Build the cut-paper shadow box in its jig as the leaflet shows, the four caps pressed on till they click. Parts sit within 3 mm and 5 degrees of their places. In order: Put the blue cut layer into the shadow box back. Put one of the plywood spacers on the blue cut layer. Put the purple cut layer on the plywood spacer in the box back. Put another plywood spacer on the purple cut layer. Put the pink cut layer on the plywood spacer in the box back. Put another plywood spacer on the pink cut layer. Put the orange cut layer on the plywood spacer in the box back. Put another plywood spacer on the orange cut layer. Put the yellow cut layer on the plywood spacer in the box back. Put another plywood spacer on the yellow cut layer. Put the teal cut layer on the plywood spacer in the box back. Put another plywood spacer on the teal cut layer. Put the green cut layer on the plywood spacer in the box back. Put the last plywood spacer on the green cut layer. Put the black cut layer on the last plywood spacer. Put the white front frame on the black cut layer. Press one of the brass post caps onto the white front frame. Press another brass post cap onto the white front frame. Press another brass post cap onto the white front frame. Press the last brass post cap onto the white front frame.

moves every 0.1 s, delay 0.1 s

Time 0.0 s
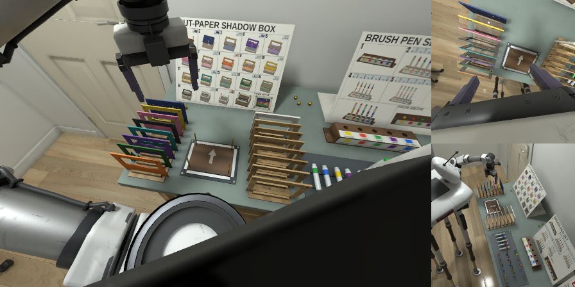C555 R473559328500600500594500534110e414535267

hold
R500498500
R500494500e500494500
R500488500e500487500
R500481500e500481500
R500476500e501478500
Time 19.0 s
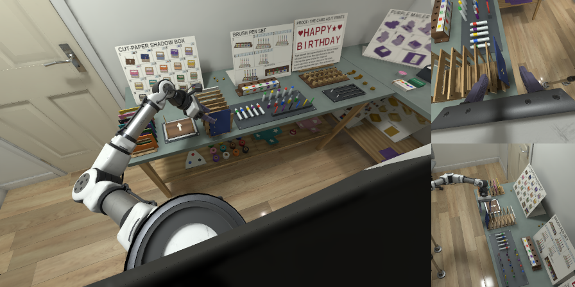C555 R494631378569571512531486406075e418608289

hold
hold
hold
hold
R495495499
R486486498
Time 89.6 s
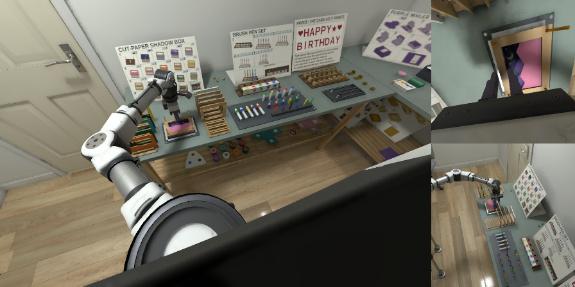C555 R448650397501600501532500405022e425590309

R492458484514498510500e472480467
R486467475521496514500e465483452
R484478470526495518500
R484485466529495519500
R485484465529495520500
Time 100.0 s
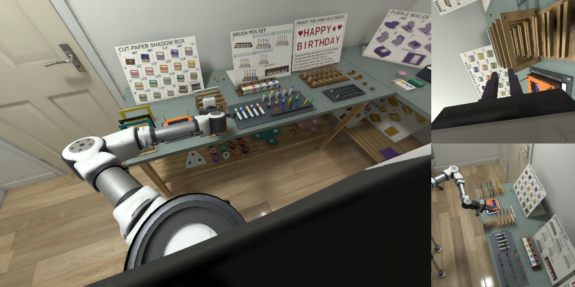C555 R489627394477538590509593463022e421591303

R518526515524495507500
R508517517516497505500e526518517
R500508520
R495502518502499501500
R496500510
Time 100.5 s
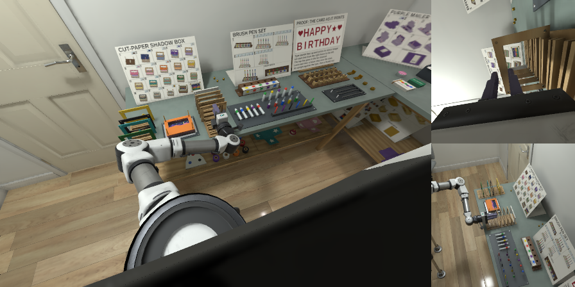C555 R496637402469500595501600500022e436606314

hold
hold
hold
R499500501
hold
R499500501
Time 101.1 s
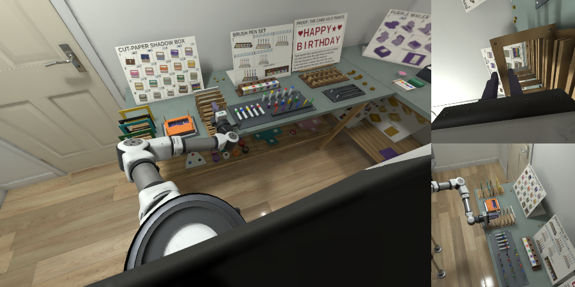C555 R495637405468500595500600500022e436606314

hold
hold
hold
R500500500500500500478
hold
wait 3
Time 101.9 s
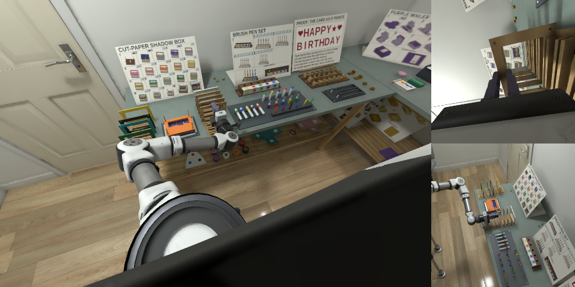C555 R495637405468500595500600500015e436606314

hold
R500493500
R499482500499500499500
R495474498493500497500
R490473495482500494500e480475491
R485475491473500491500e475469487
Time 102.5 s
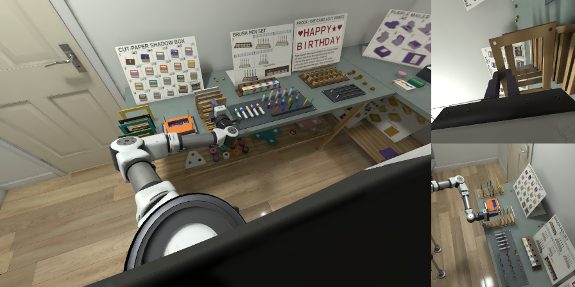C555 R493629404468512594504599488015e432600312

R483475489469500489500e476467486
R482479488467501489500
R480484488465501489500
R476493488465500488500
R471502489465500488500
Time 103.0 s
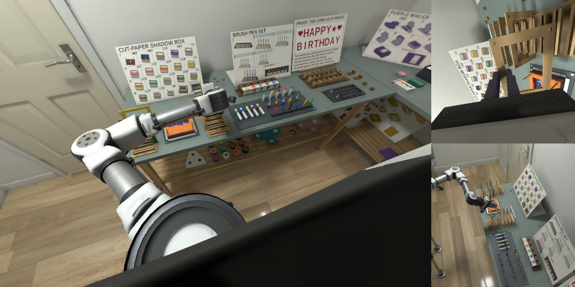C555 R484620399475562574520578441015e423588307

R465514491465500488500
R459525492465500488500
R457532492466500488500
R458535492469500489500e504504505
R465531493474501491500
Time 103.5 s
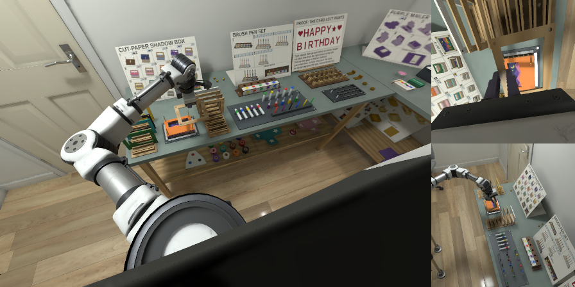C555 R465630394492597524532525408015e421585304

R474523494481501494500
R485513496489500497500
hold
hold
R500500500
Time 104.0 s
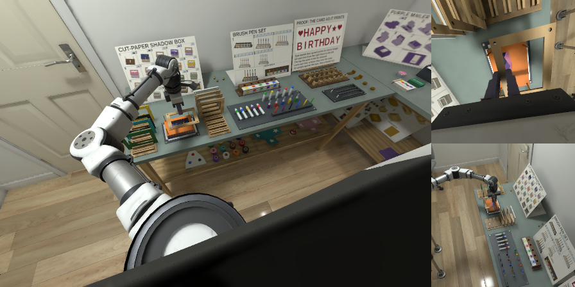C555 R455638392500600500532500405015e424587307

R500500500500500500500
R495503503
R486507509
R481510512
R482510511
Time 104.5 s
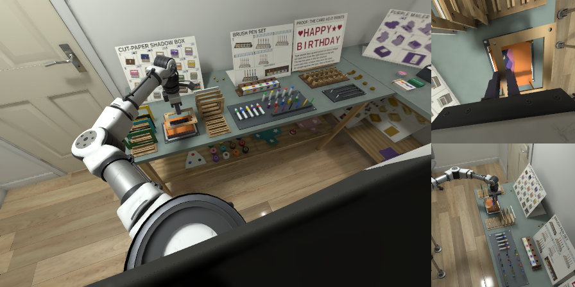C555 R452640394500600500532500405015e424587308

R488510507
R494510504
R498513501
R500518500
R500522500e501508499
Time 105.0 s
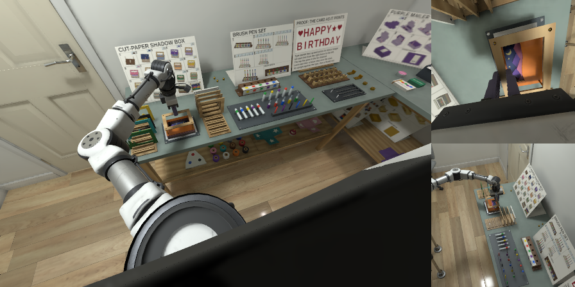C555 R447645397500600500532500405015e425589309

R500524500e501507499
R500519500e501507498
R500510500
R500502500
hold
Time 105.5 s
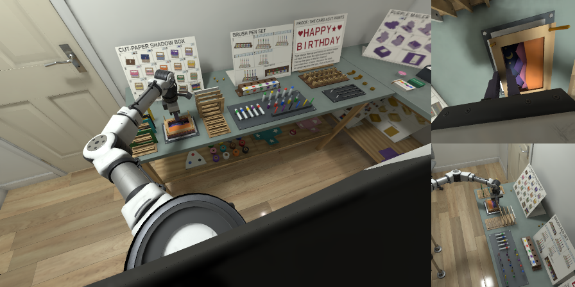C555 R447654397500600500532500405015e426593309

hold
R500501500500500500510
R500501500500500500507
hold
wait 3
R500492500
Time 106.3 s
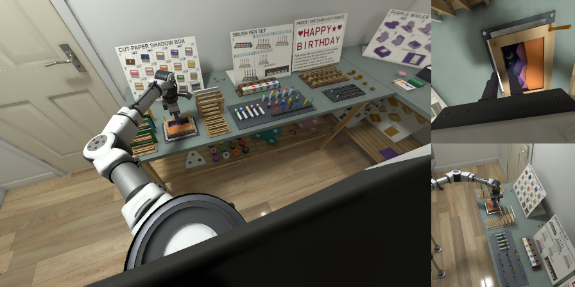C555 R447654397500600500532500405022e426593309

R500480500
R493467500
R481458500
R466457500e492475495
R453463501e493477495
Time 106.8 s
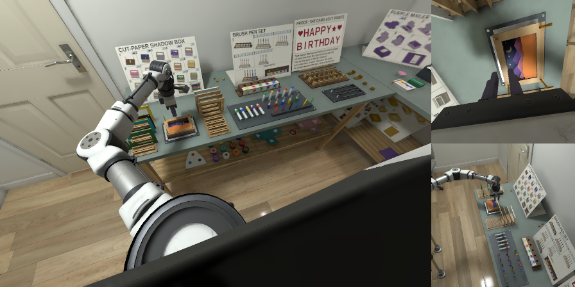C555 R444643397500600500532500405022e424588308

R445472501e495481497
R440480500e497484499
R438488500e500488501
R438498499e502492503
R446509498500500501500
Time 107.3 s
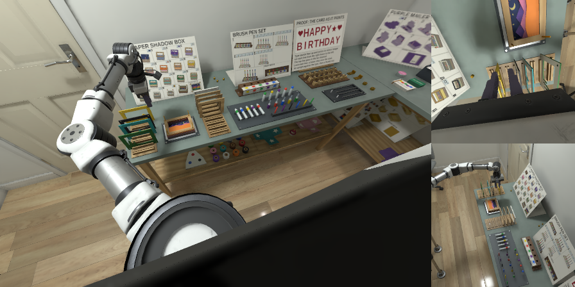C555 R417629397501600500532500405022e422579307

R457518498
R474521500
R488524500
R497520500
R500511500
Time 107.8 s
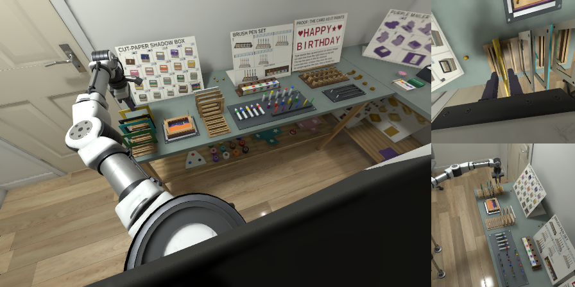C555 R398636396501600500532500405022e425580310

hold
R500500500
hold
R500501501
R499500502499500500500
hold
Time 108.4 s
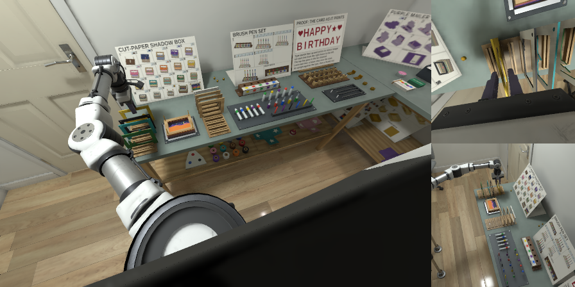C555 R398639396500600500532500405022e425582310

R500500501
hold
hold
R500500500500500500478
hold
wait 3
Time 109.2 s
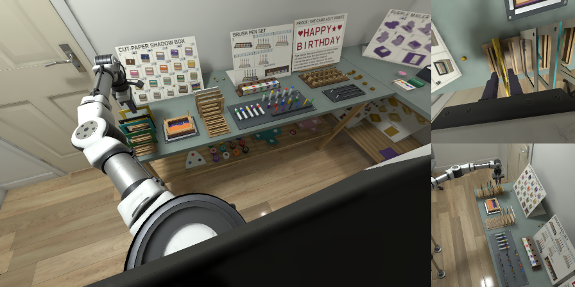C555 R398639397500600499532499405015e426582311

hold
hold
hold
R501494500
R502483501
R509471503
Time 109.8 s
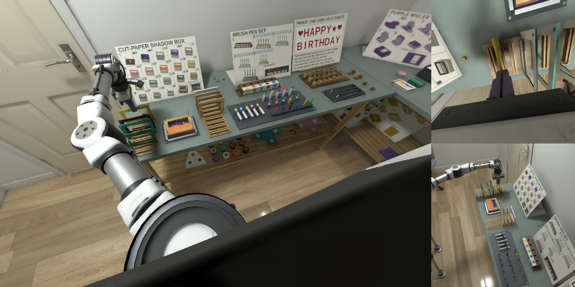C555 R398638396500600499532499405002e426581311

R522463508
R533458511
R539454513e509476510
R545456509501500500500e503477502
R552463502502500501500e496483495
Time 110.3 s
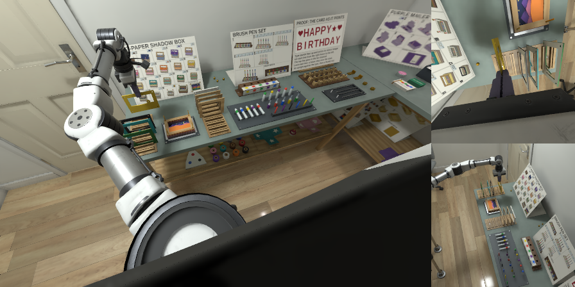C555 R412617401500600499533500405002e428573313

R556476492505500501500
R559490482507500501500
R560501474508500502500
R561506471509500502500e481511475
R561508471509500502500
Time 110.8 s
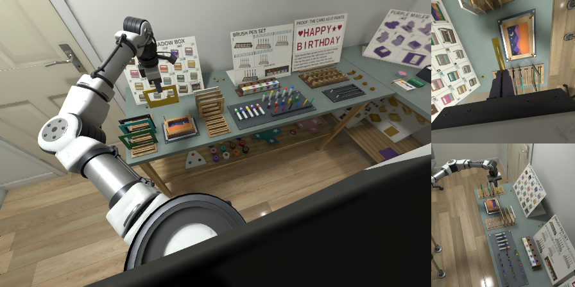C555 R441610394495599511532512406002e421572305

R561509471509500501500
R562512475509500501500
R562518481508500502500
R561524490507500502500e510510515
R559530500507500502500e518512524
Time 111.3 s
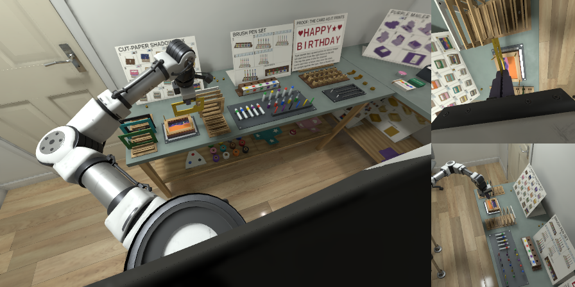C555 R472616382490596526531528409002e417577300

R555534508506500501500e522513528
R551537512505501501500
R541532513505500501500
R531523511504500501500
R519514506
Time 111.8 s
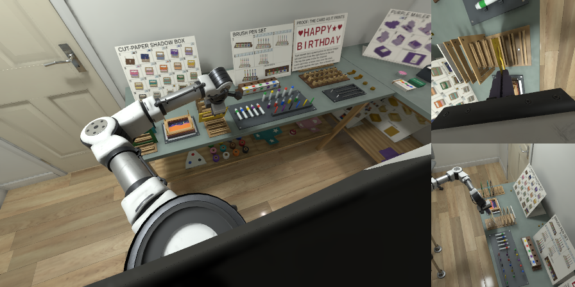C555 R498634387487592536530538413002e431585315

R508506503
hold
hold
hold
R500502500500500501500
R499505500
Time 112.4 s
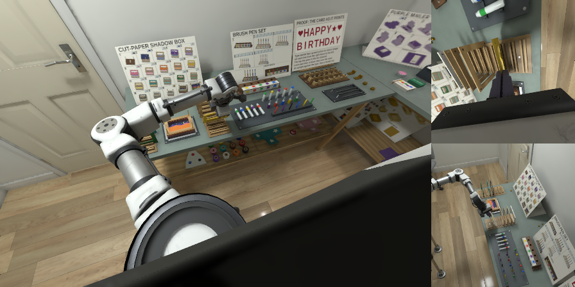C555 R500636388487592537530539413002e432586317

R499506500
R499505500
R500503500498500500500
R500502500496500499500
R499500505492500498500
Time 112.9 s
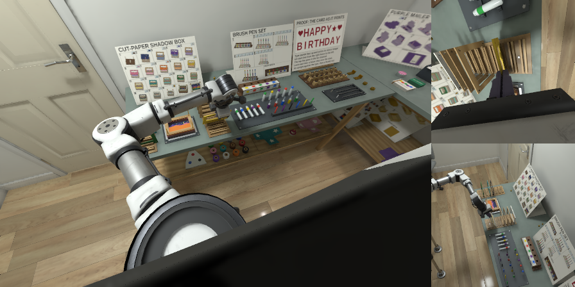C555 R500638388487592536530538412002e433587317

R497500510486500495500
R496501514482500494500e514498512
R496502514482500493500e517498514
R496505513484499494500e518500514
R496507511486499495500e517503512
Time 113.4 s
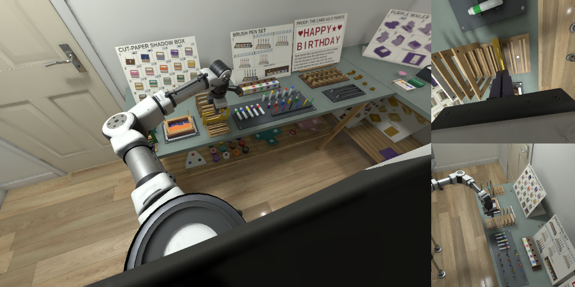C555 R498638394495599510532511406002e440587323

R497506507491500497500e512500509
Re505499504
hold
hold
R500502500500500501520
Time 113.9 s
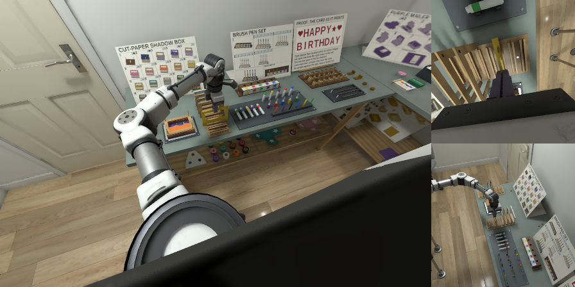C555 R497640396499600499533499406002e443587325

hold
hold
hold
hold
hold
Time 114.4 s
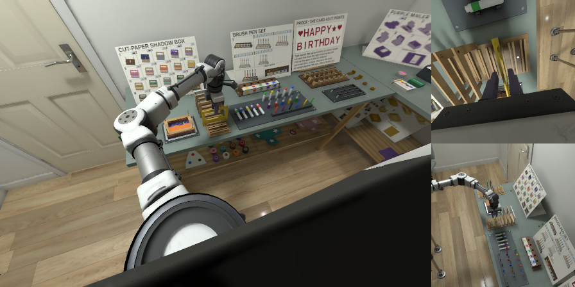C555 R497640396499600499533499406022e443587325

R500492500
R500479500
R502473499507501501500
R505479497519502502500
R507488496529502503500
